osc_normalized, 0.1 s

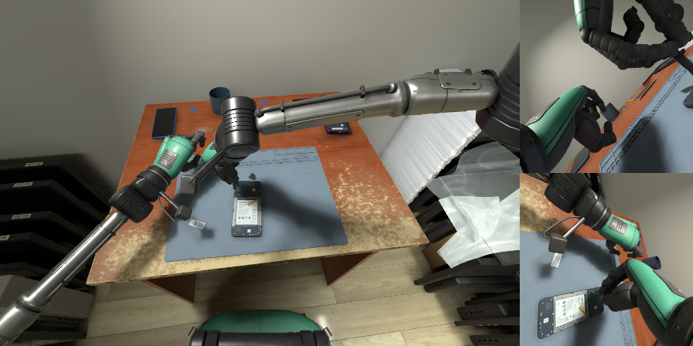R 439 68 849, 3 -25 -97, 63 76 -17, 0, tips 15 36 125, 21 47 122, 4 52 123, -9 33 67, -19 34 62. L 555 162 822, 74 -24 -63, -53 37 -76, 11, tips 17 -29 106, 18 -65 108, 7 -44 74, -10 -40 66, -21 -39 60. Base. Head 0 44. Camera 148 0 1257, 60 0 -80, 0 -100 0

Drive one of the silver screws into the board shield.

[0.000, 0.000, 0.000, 0.002, 0.001, -0.067, 1.00, 0.000, 0.000, 0.000, 0.000, 0.000, 0.000, 0.000, 0.000, 0.000, 0.000, 0.000, 0.000, 0.000, 0.000, 0.000, 0.000, 0.000, 0.000, 0.000, 0.000, 0.000, 0.77, 0.000, 0.000, 0.000, 0.000, 0.000, 0.000, 0.000, 0.000, 0.000, 0.000, 0.000, 0.000, 0.000, 0.000, 0.000, 0.000, 0.000, 0.000, 0.000, 0.000]
